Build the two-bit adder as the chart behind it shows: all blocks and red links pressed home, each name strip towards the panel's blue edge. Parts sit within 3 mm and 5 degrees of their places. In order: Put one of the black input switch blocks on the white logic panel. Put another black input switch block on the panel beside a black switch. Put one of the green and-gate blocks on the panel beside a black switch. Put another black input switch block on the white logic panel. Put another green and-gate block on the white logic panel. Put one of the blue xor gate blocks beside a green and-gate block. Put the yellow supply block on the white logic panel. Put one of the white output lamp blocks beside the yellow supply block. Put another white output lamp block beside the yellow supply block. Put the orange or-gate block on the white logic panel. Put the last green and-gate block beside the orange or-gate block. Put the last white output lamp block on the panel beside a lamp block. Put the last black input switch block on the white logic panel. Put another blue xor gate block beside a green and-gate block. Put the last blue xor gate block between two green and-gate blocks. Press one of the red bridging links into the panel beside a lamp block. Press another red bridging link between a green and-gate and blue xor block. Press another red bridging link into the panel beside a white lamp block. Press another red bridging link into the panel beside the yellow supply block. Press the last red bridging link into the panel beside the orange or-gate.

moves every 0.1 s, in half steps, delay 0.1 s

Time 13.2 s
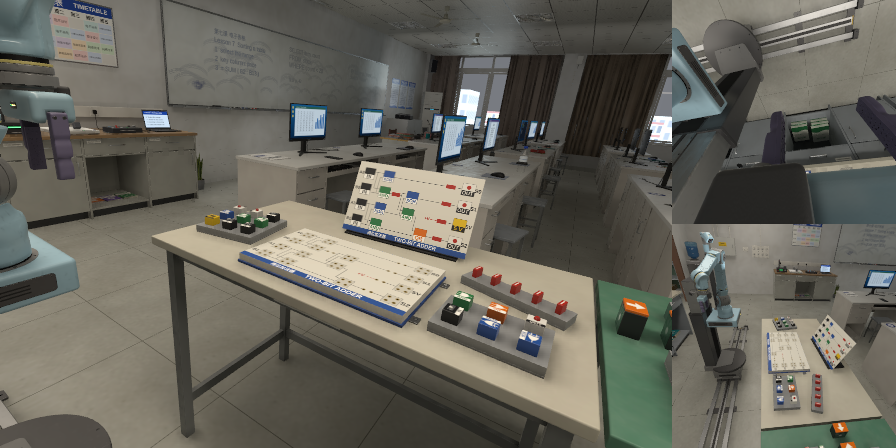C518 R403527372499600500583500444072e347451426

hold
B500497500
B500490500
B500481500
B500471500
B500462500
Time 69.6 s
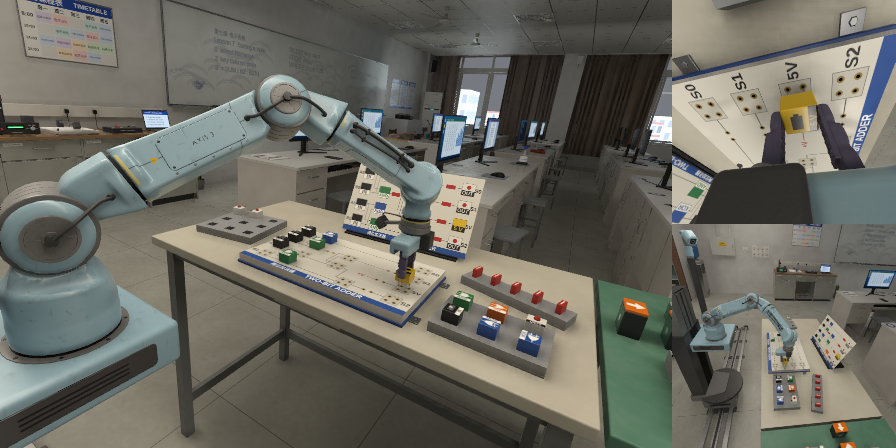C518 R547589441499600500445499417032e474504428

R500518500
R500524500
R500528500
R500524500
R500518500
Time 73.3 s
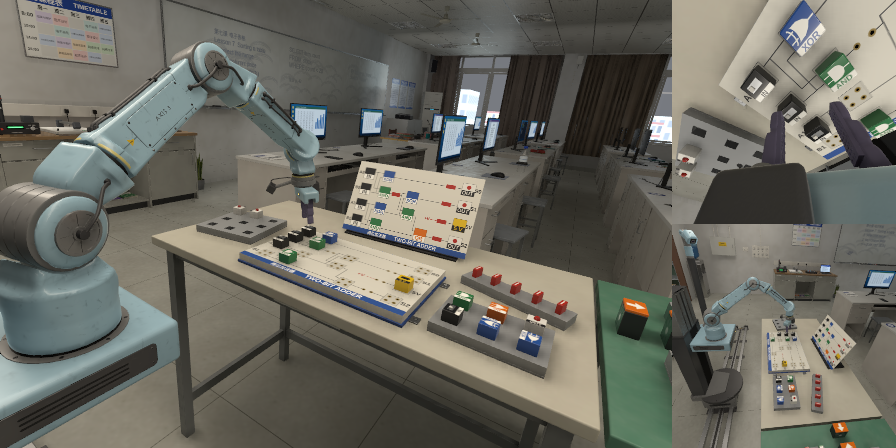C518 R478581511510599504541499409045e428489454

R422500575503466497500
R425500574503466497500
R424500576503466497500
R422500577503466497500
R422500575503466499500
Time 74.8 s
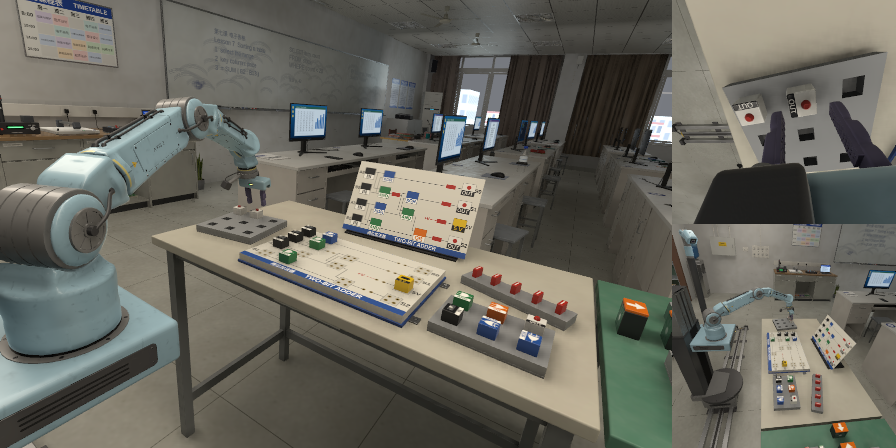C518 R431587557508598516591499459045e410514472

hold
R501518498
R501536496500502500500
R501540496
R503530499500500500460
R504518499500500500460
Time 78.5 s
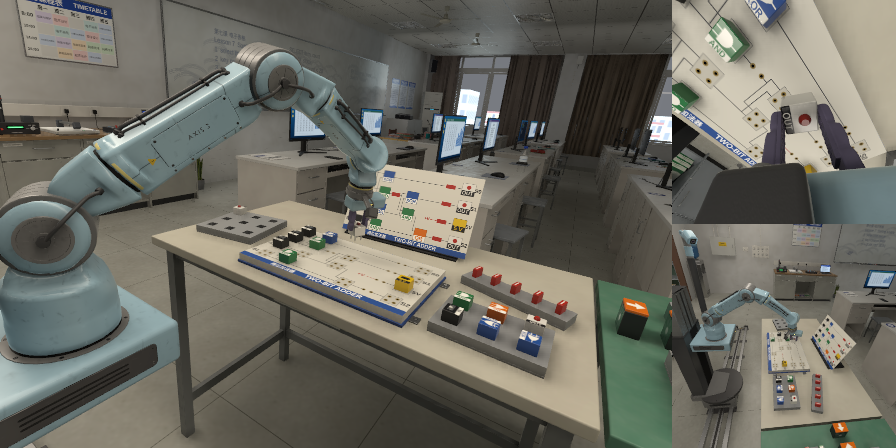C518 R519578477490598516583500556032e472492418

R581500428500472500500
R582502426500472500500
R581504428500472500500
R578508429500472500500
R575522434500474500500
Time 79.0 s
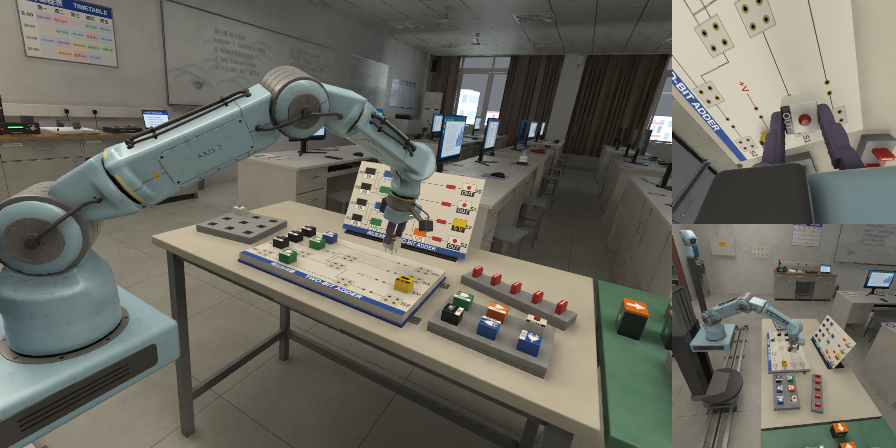C518 R541579457485598513566500576032e484503408

R566536440500478500500
R542542461500484500500
R521538482500490500500
R506522496
R503508499
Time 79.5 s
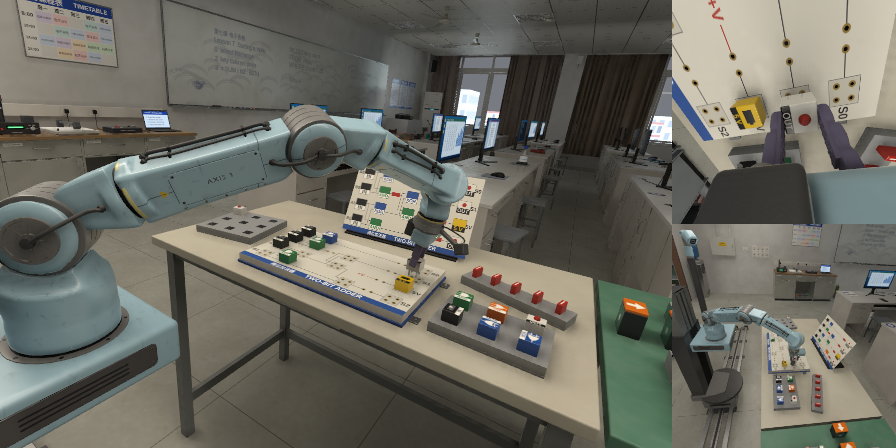C518 R551588448483598511555500584032e490515405

hold
hold
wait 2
R498504499
R499510497
R501514498
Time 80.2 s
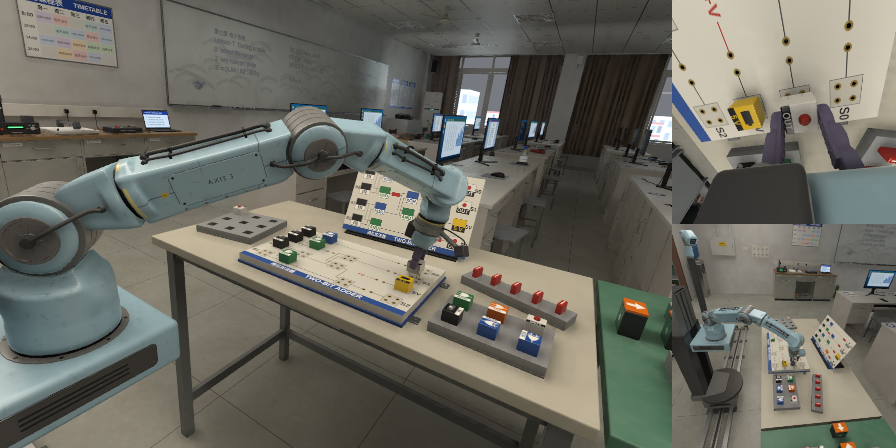C518 R551589448484598511555500583032e490515405

R501518498
R500524500
R500526500
R500524500
R500520500
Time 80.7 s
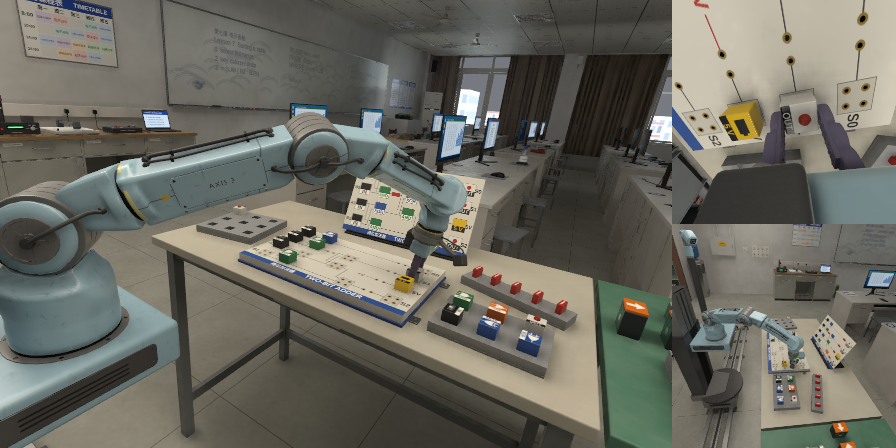C518 R551594447484598511555500583032e491518405

R500508500
R500498500
R500494500
hold
hold
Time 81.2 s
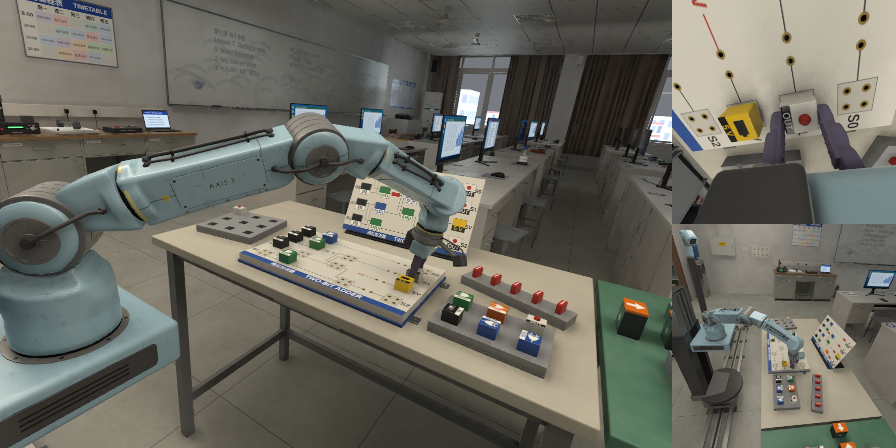C518 R551594447484598511555500583032e491518405

R500494500500498500513
hold
hold
hold
R499486502
R499464502
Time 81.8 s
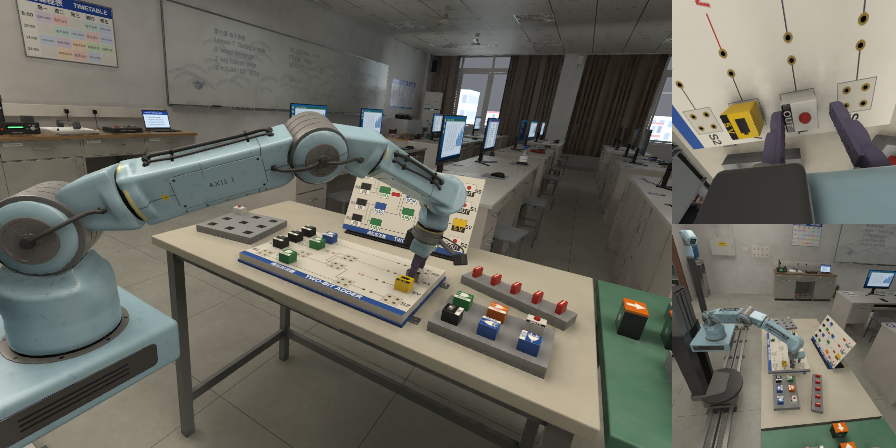C518 R551593447484598510555500584046e491517405

R499438502
R500416500
R501420498
R500438500
R499464502
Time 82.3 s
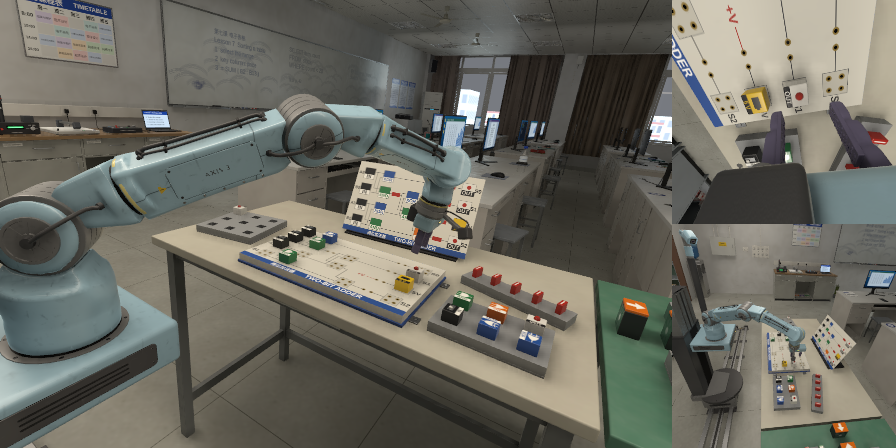C518 R551575447484598511555500584046e488509405

R500486500
R500498500
hold
hold
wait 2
R496500505
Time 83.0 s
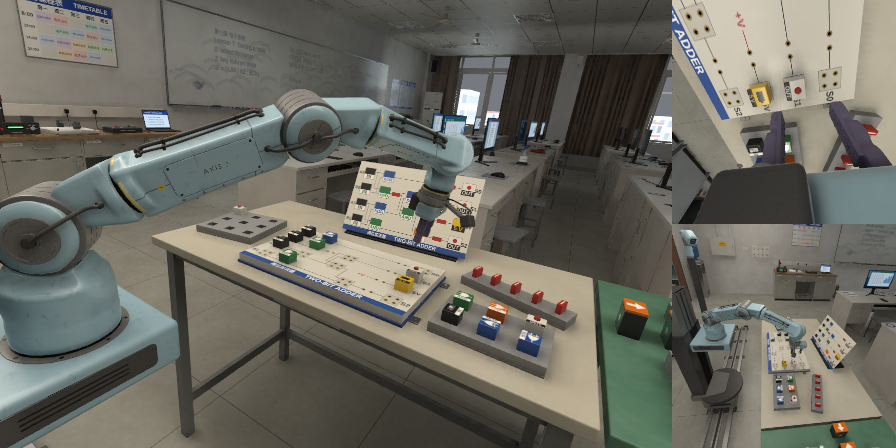C518 R551572447484598511555500584046e487509405

R492500516
R487500534502500501500
R478502552504498501500
R469502568504498501500
R458500583504498501500
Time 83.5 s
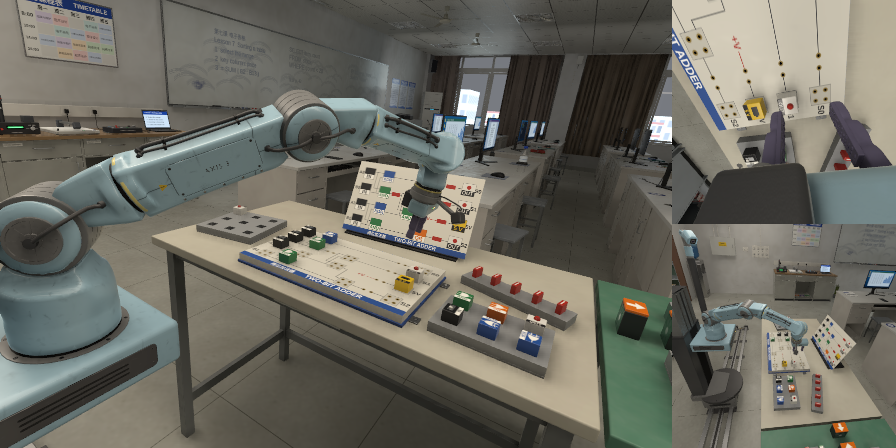C518 R546572458483598512554499584046e486509411

R447502596506496502500
R436502609506496502500e472500560
R425502618507496504500e465502568
R412500625507496504500
R401500627507496504500
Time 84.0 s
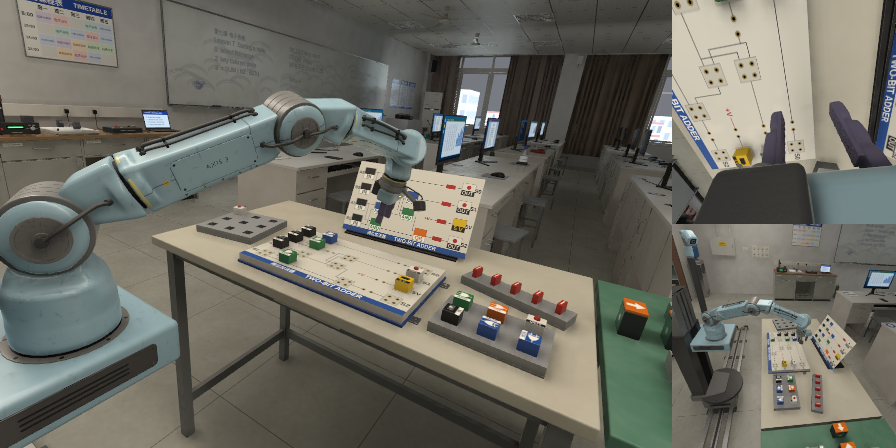C518 R528572489480596517551495586046e478509427

R387500631508494507500
R375500629508494509500
R366500624506496508500e439502570
R360500618506496508500e433500568
R351498611505496510500e432502564
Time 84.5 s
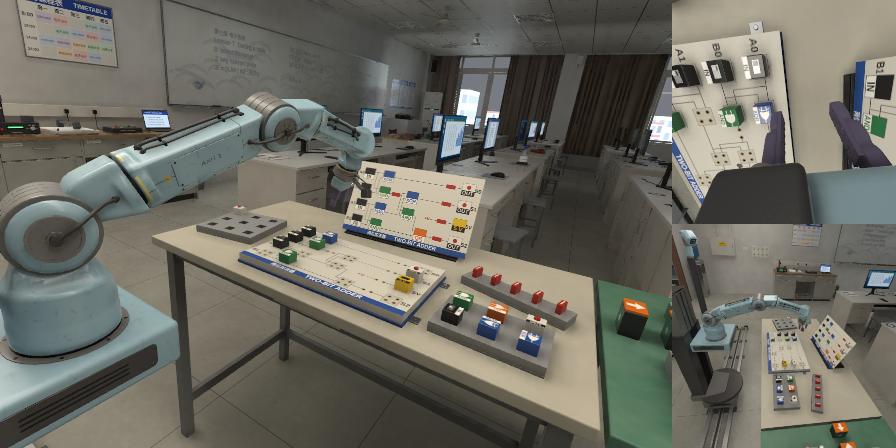C518 R494572523472594522547494588046e463510446

R349498599504496512500e433504556
R349496587504496512500e433502549
R353496575503494509500
R356496566503496509500
R361498555501496511500
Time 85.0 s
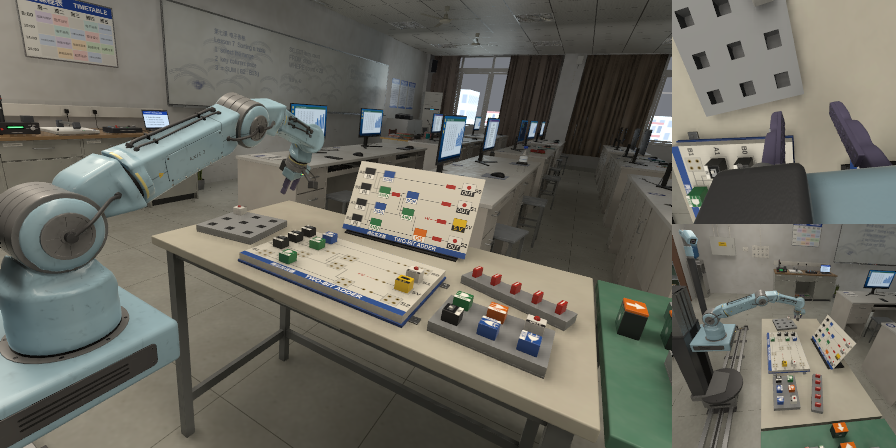C518 R453572547462590523544496590046e445511459

R374496542501496511500
R387498534501498509500e446498524
R401498526500498506500
R417498521500498506500
R439498513
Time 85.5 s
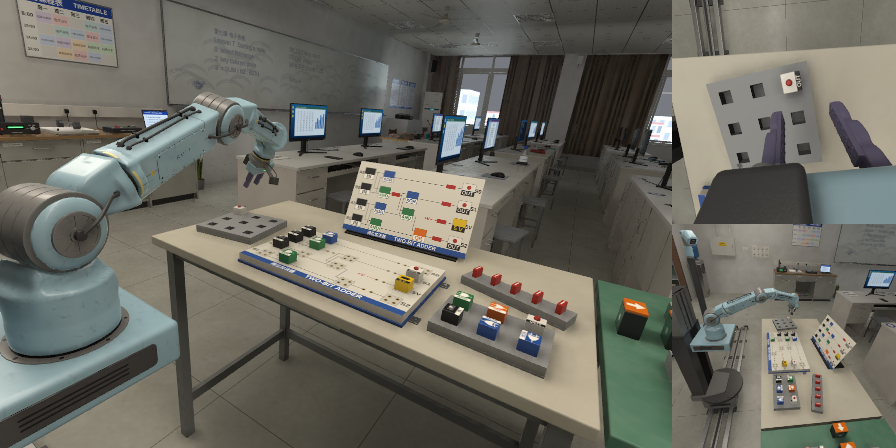C518 R423571556455586522542499591046e431512466

R458498507499498504500
R473498504
hold
hold
R500500500
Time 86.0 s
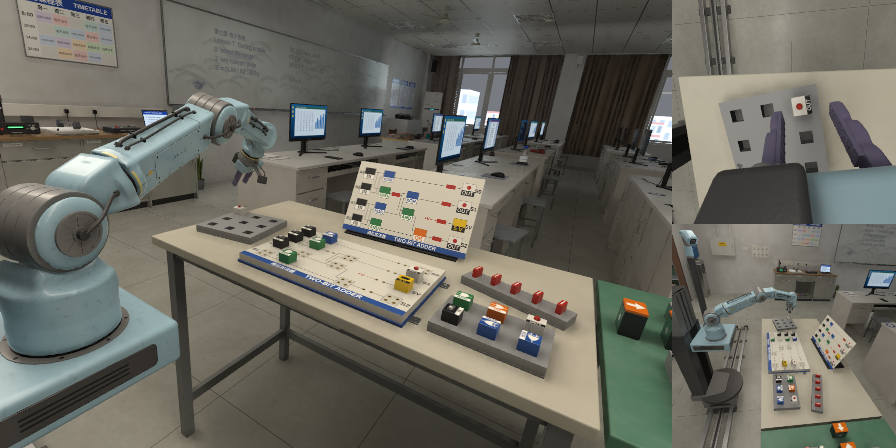C518 R417571557453586521541500591046e428512467

hold
R500504500
R500518500
R500536500
R499552502
R499560502500502500500
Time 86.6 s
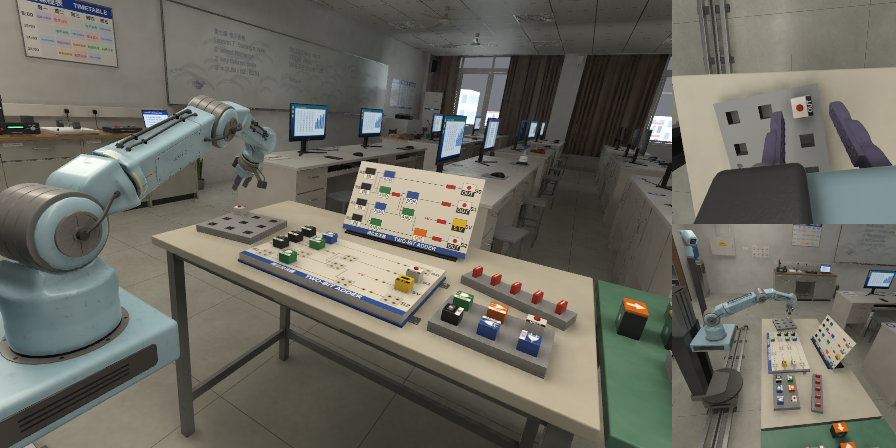C518 R417578557453586521541500591046e429515468

R498550499
R498536499
R500518500
hold
hold
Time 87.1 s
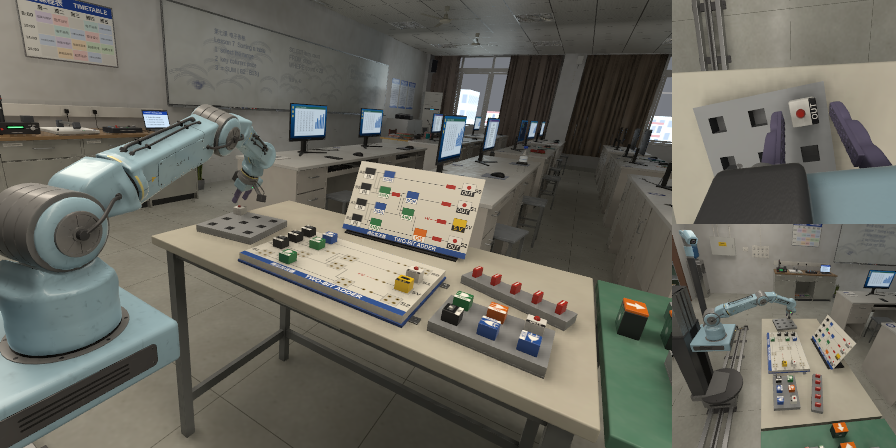C518 R417586557453586521542500591046e430519469

hold
R502518501489500482500
R504534501482498465500
R499538504488498473500
R504532501497500491460
R506522502499500497460
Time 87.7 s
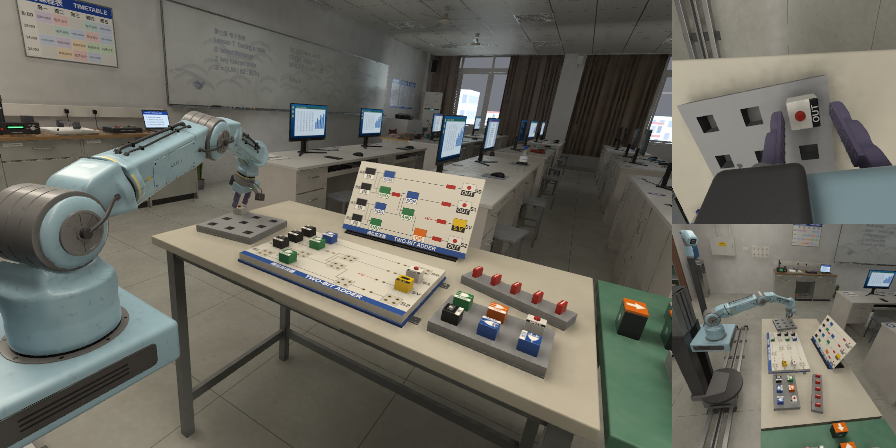C518 R417593558468594513541501591045e423524473

R501508504500500500460
R499502504500500500466
hold
hold
R500476500
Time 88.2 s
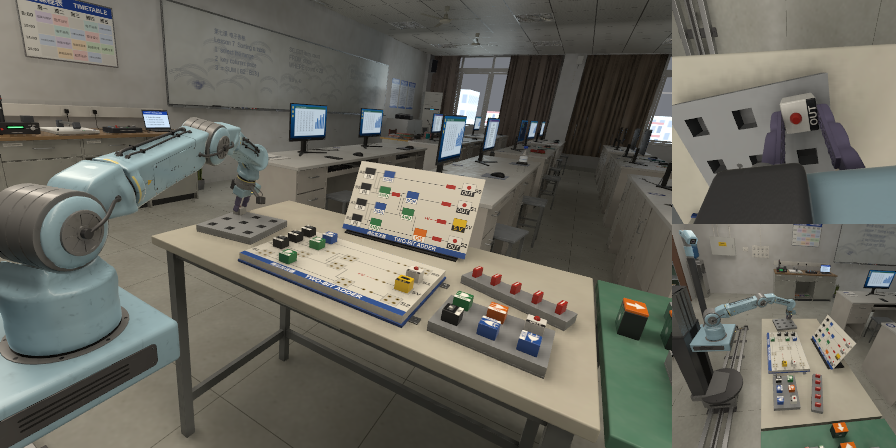C518 R418594558468594513541501591032e422526473

R503450497
R520432479500508500500
R539432458500518500500
R557448443500528500500
R561472436500538500500e525402445
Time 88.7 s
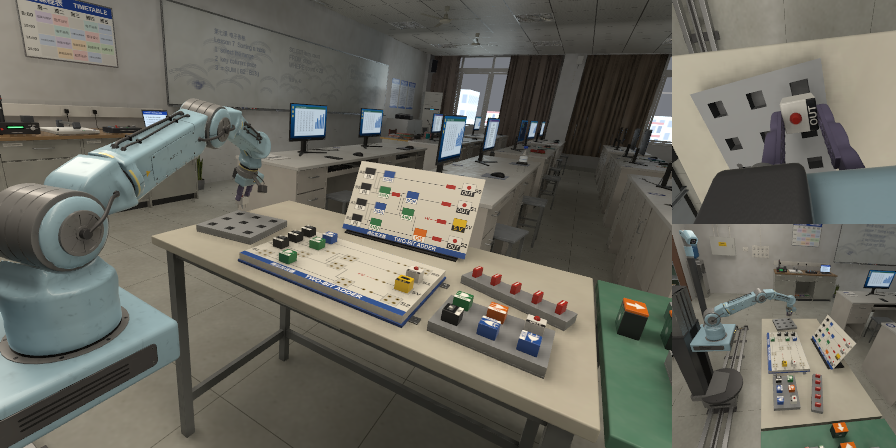C518 R424580552470594516549501587032e427507465

R570490430500548500500e519410443
R573494425500556500500
R578498423500562500500
R577500422498560499500
R577500422498560499500
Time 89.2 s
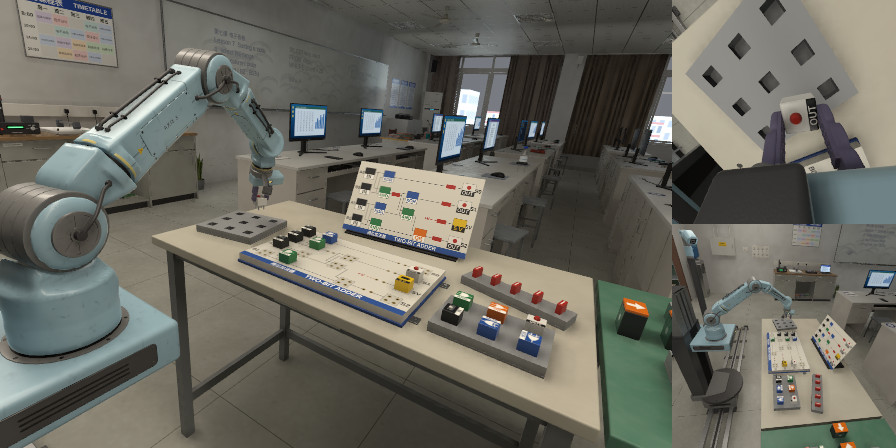C518 R443578532481594529585501552032e431486450

R579500421498562499500
R579500421498562499500
R577500422501560498500
R577500420501560498500
R578500418498560499500
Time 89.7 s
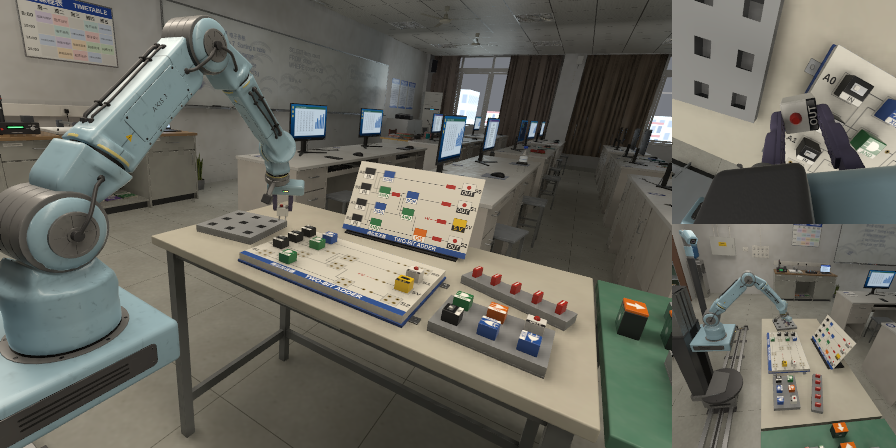C518 R464578510501594534600500496032e431475439

R577500420498560499500
R577500420500560500500e491488491
R578500418500560500500e492494497
R577500420498560499500e496498501
R578500418498562499500e499502504
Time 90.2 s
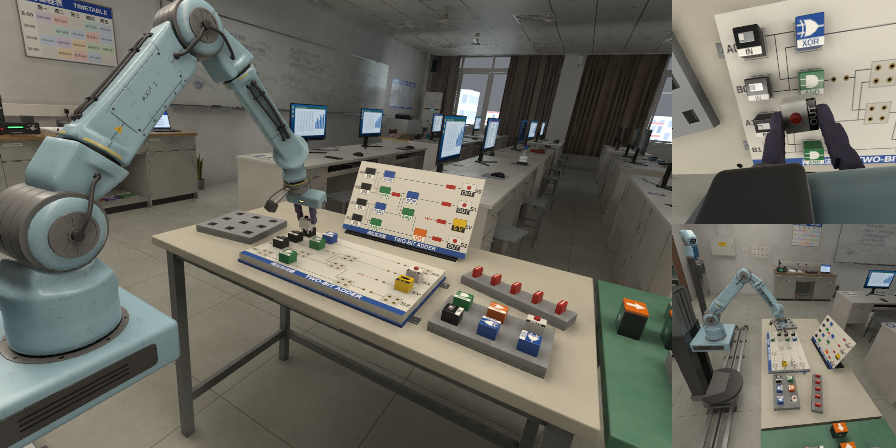C518 R485578488519594528582500442032e430472436

R576500418500562500500e501508509
R574502417500560500500
R574502417498560499500
R576500418498560499500
R576500418500562500500
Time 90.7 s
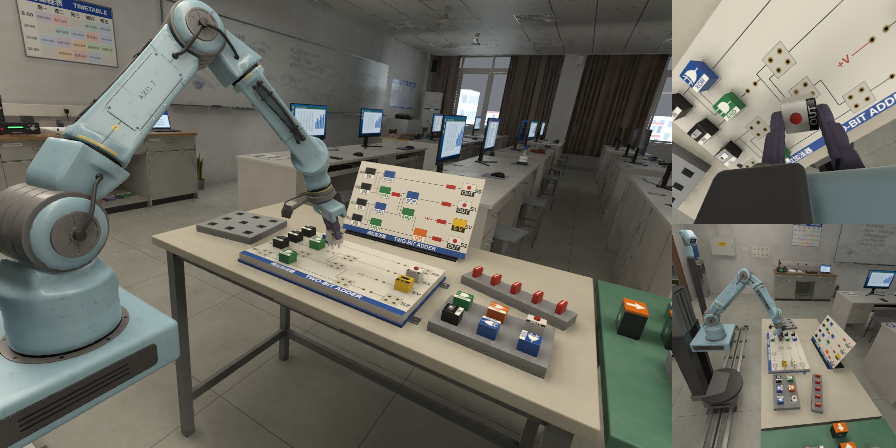C518 R506578465531594512536500407032e432476440

R577500416500562500500
R575500415498560499500
R575502415498560499500
R572506417500560500500
R569518420500558500500
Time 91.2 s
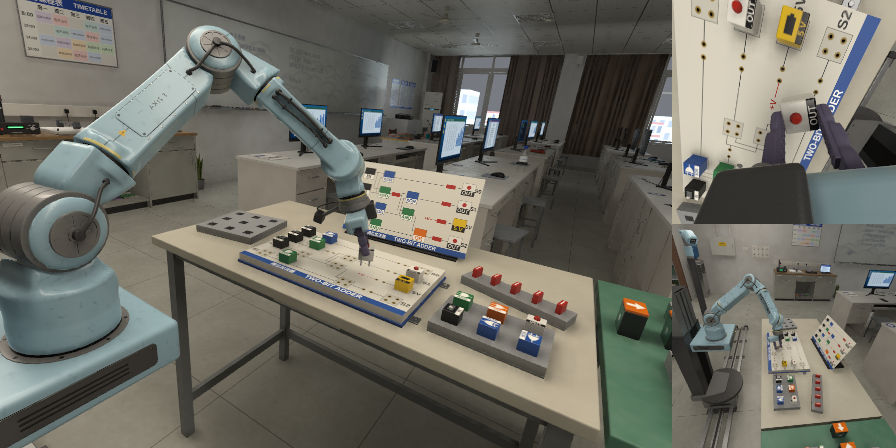C518 R526578441533594492478499402032e442488446

R562530428500550500500e555568518
R544538449500538500500e546562515
R524540472500524500500
R508528490499512497500
hold
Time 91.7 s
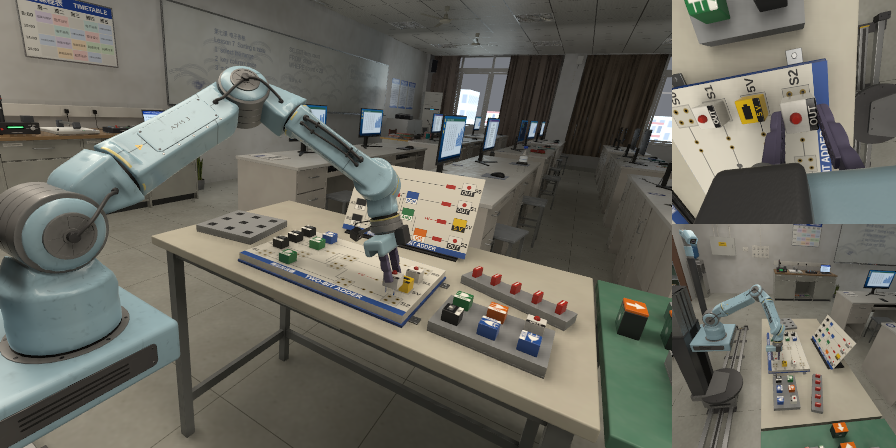C518 R538587427528594481445499417032e452502449

R500502500500500500500
hold
hold
R499502502
R501508503
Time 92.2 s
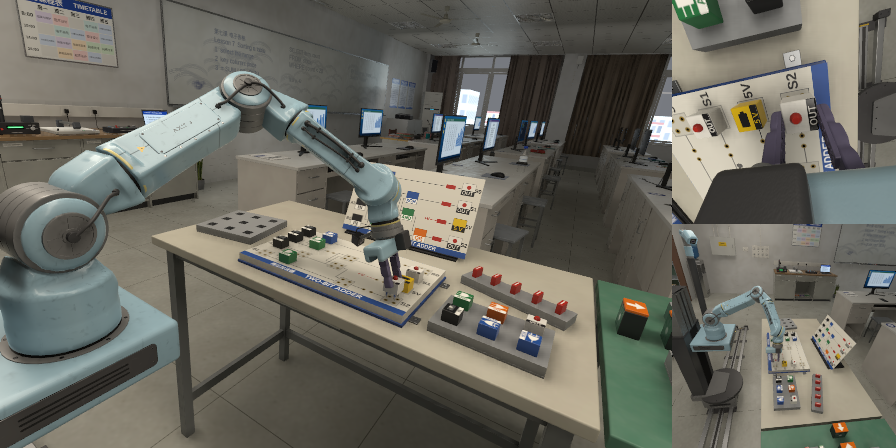C518 R538588427528594480444499417032e452502449

R501514503
R501518503
R500522500
R500526500
R500526500
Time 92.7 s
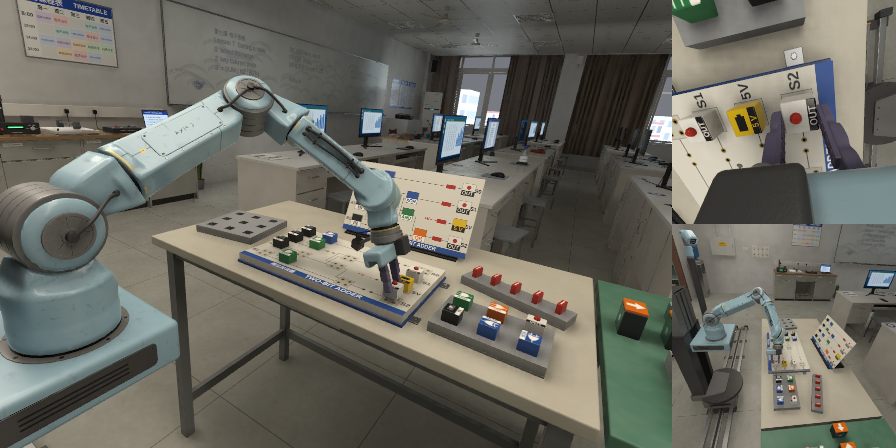C518 R538592428528594481444499417032e454505450

R500520500
R500510500
R500498500500500500500
R500494500
hold
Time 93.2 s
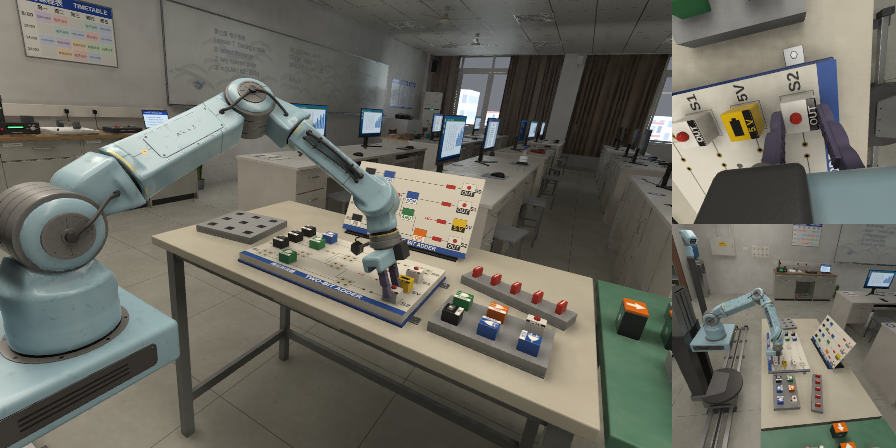C518 R538594428528594481444500417032e454505450

hold
R500494500500500500513
hold
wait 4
R498498499
hold
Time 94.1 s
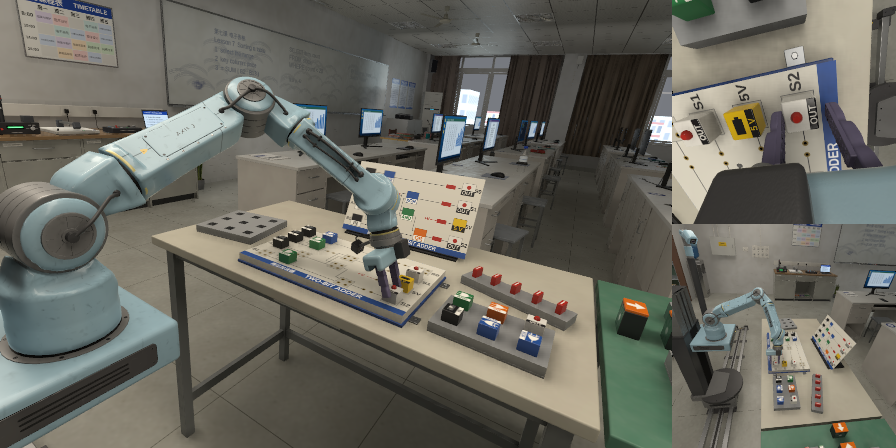C518 R538593428528594481444500417045e454504450

R500496500
R502478501
R501456503
R499438502
R499432502
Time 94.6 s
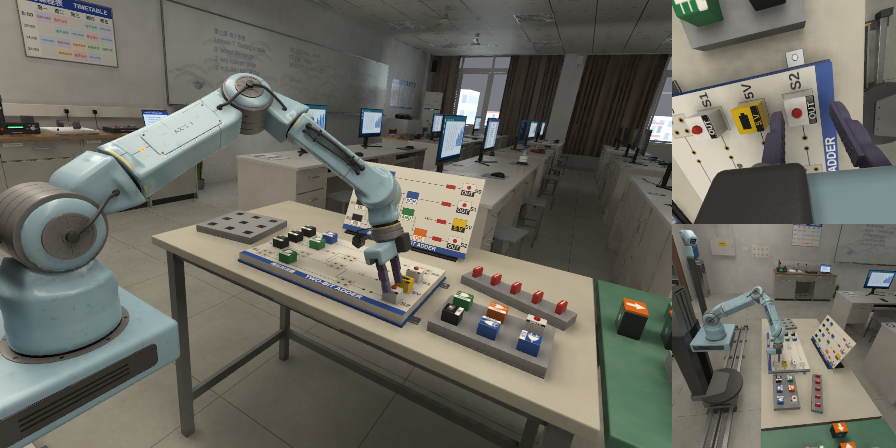C518 R539586428528594481444500417045e452500449

R500444500
R500464500
R500484500
R500494500
hold
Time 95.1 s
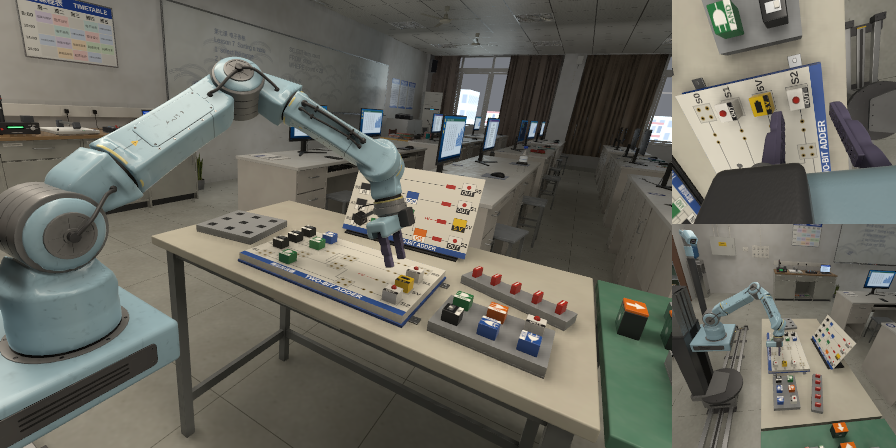C518 R539575428528594481444500417045e449496447

hold
B500498500
B500493500
B500484500
B500474500
B500464500
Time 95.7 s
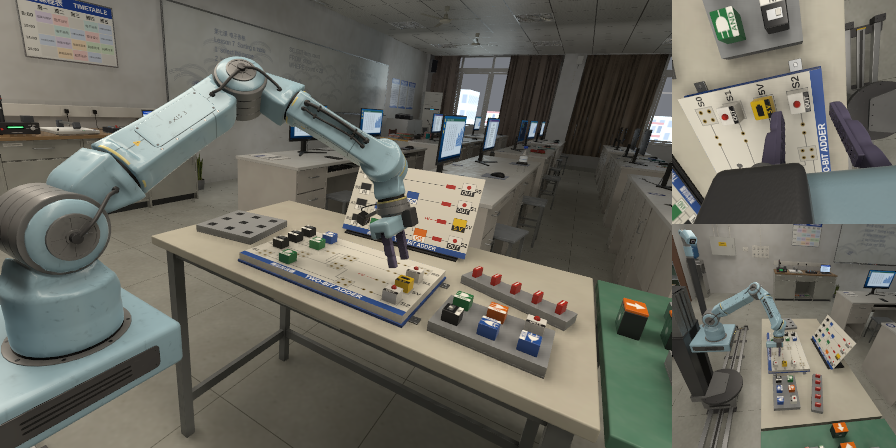C518 R542575426528594481444500417045e455496443

B500455499
B501448499
B501443500
B500440500
B500437500
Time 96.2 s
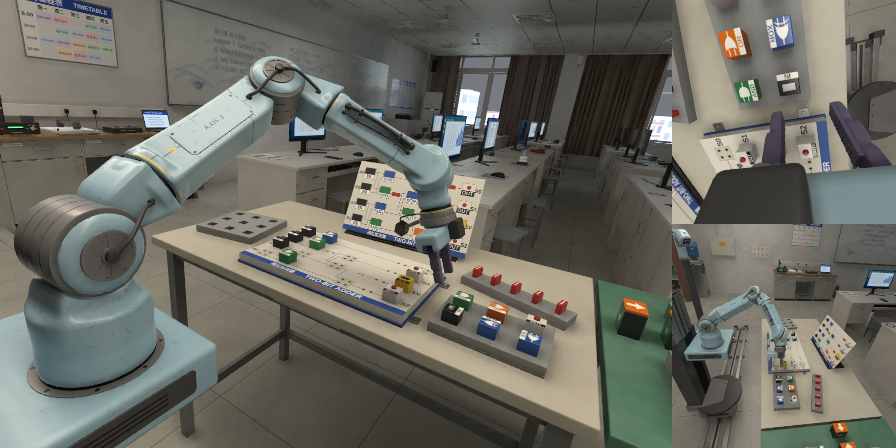C518 R565575410528594481444500417045e479496427

B500434499
B500435499
B500437499
B501440500
B501445500
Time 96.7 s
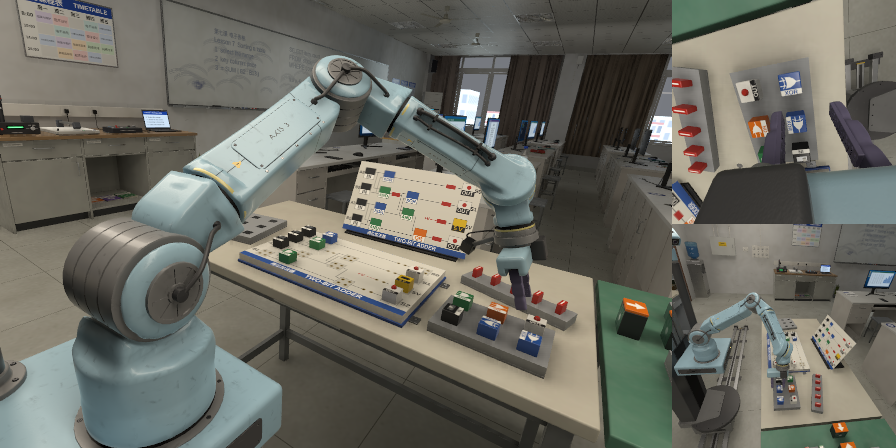C518 R594575390528594481444500417045e508496408

B500451500
B500460500
R499500502 B500468500
B500478499
B500488500
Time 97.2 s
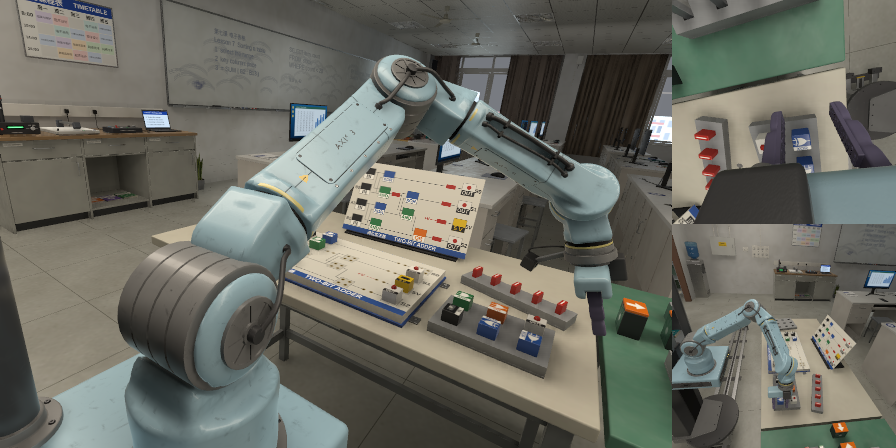C518 R613575377528594481444500417045e525496396

hold
hold
hold
hold
hold
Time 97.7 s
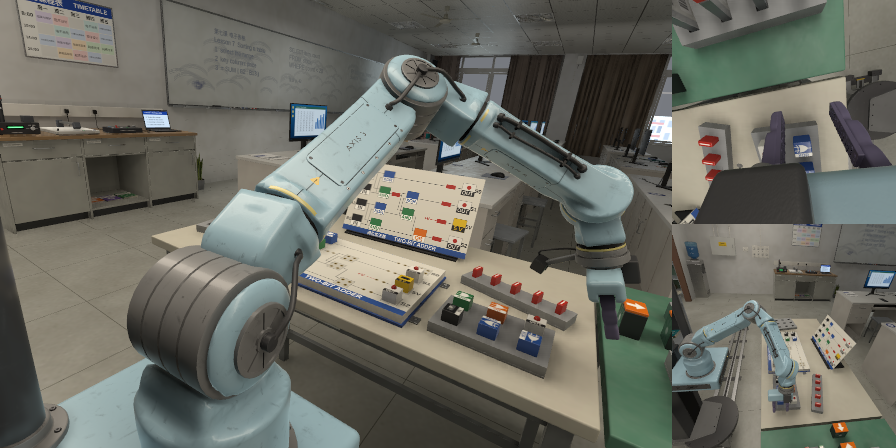C518 R614575377528594481444500417045e525496396

R490502518503500503500
R477506537506500508500
R467508556506500513500
R458510570508502513500
R453512579510502514500
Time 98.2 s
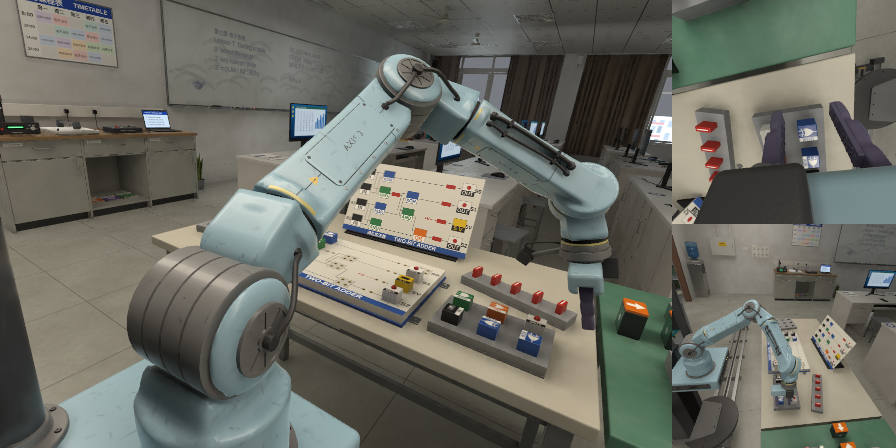C518 R608577388521597485443500418045e522496398

R452512581510500516500
R453514579510500516500
R453516579510502514500
R457520574510502514500
R462524565510500514500e493516515
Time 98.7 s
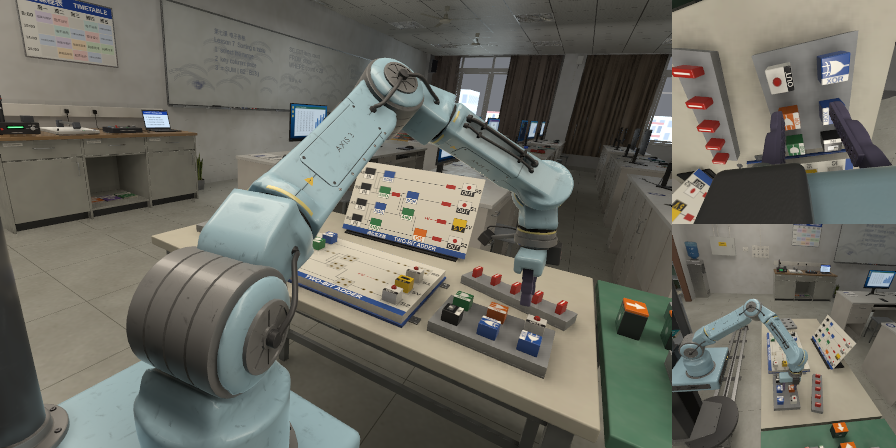C518 R595581410507600494442499418045e517497402

R473524544508500513500e501516511
R483524526507500511500
R494516511
hold
R500498500502500501500
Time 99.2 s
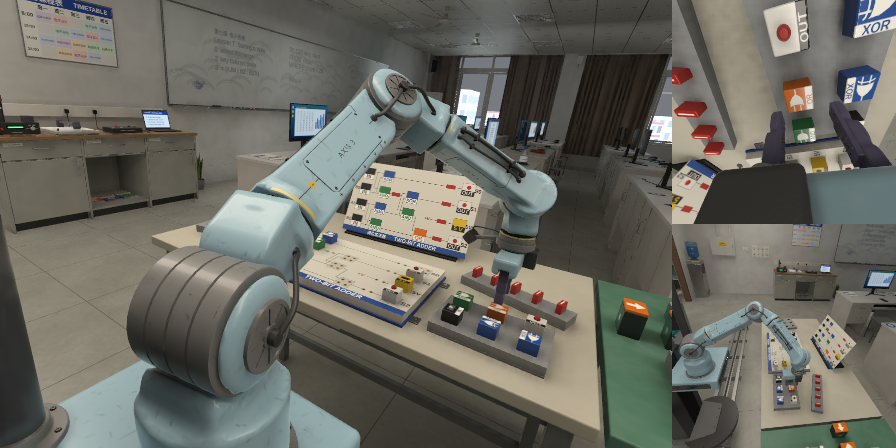C518 R591586417500600499442499418045e518500404

hold
R500504500
R501524503
R501542503500502500500
R501544503
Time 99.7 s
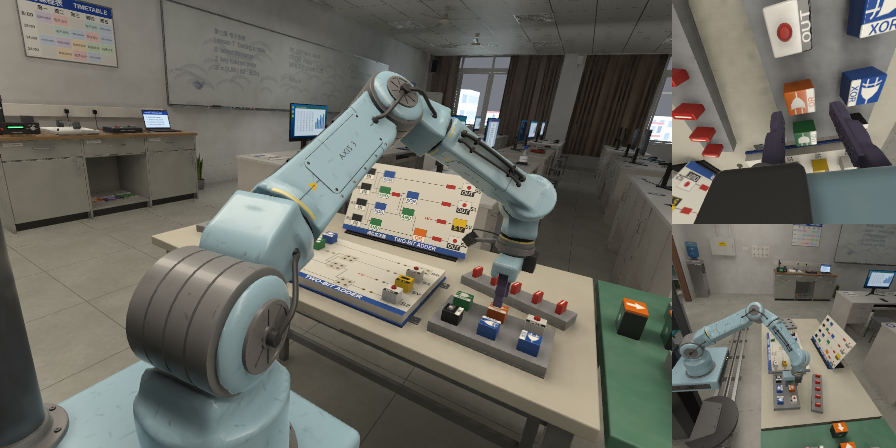C518 R591591417500600500442500419045e519503404

R498532499500500500460
R497518497500500500460
R497508495500500500460
R499500497500500500461
R498500499
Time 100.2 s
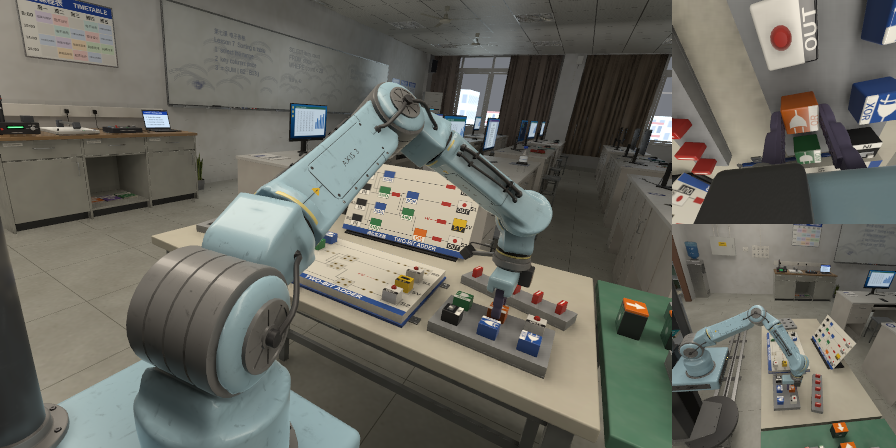C518 R591595416499600500441500419033e520505405

hold
R500500500
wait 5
R497500501
hold
hold
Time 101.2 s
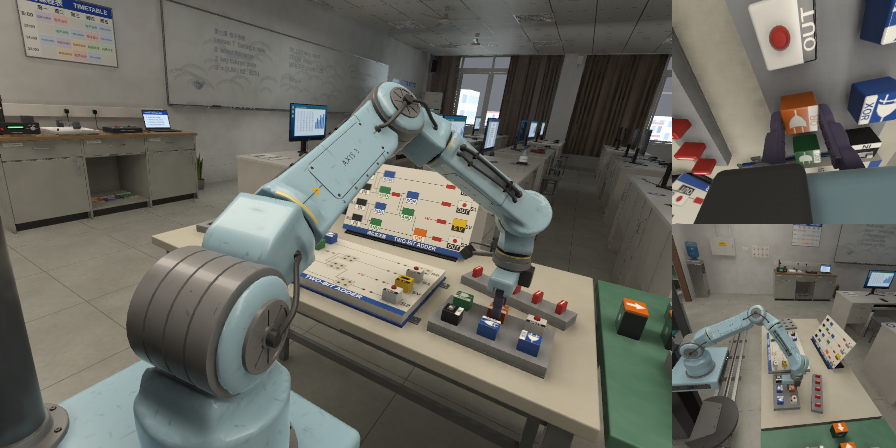C518 R590595416499600500441500419032e520505405

hold
R500480500
R496456501
R477438507
R456434517
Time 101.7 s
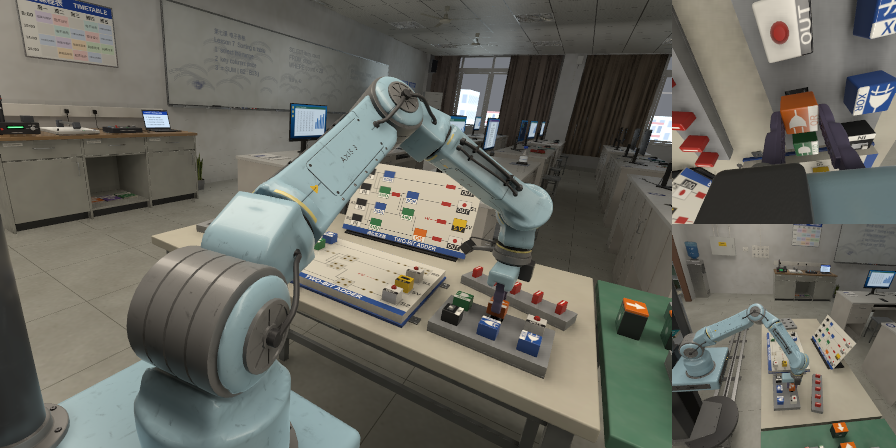C518 R589589417499600500441500419032e517499404

R432448526
R414470531499498502500e424468509
R407486533
R407496535
R408498535500498500500
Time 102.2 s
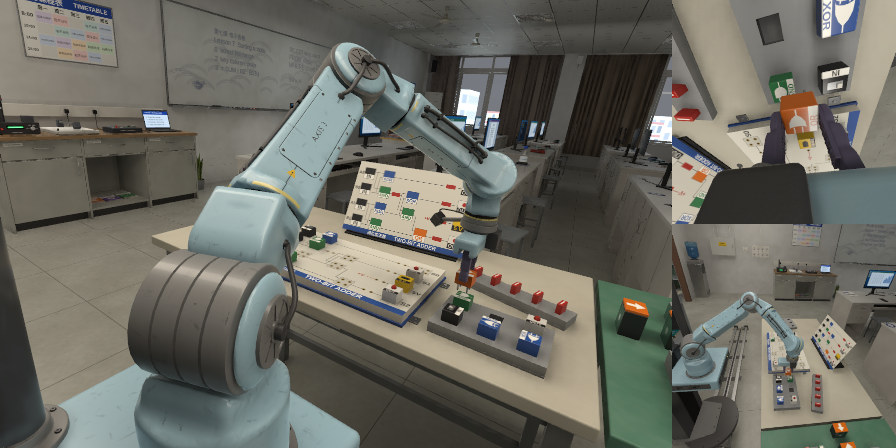C518 R569579425499600500442500418032e497490406

R407500534
R407500533
R407500534500498500500
R408500535e426494501
R407500535e426498501
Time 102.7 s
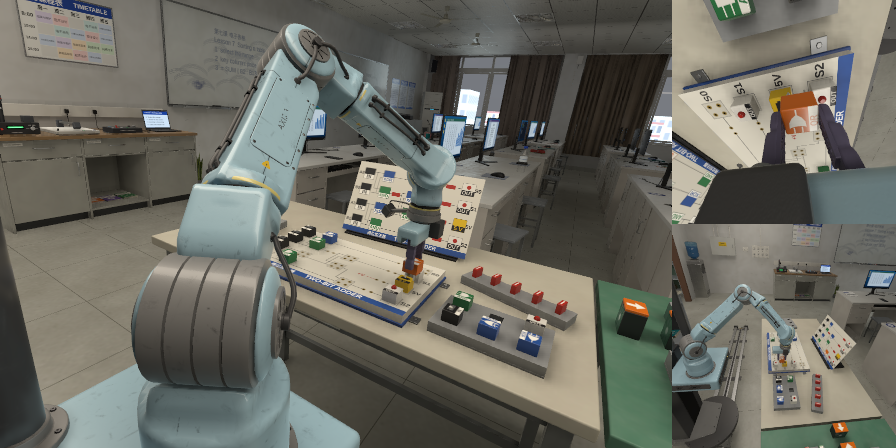C518 R543579434500600500444500417032e476486406

R407502535
R407506534500498500500
R413514533
R424522527500498500500
R447530520
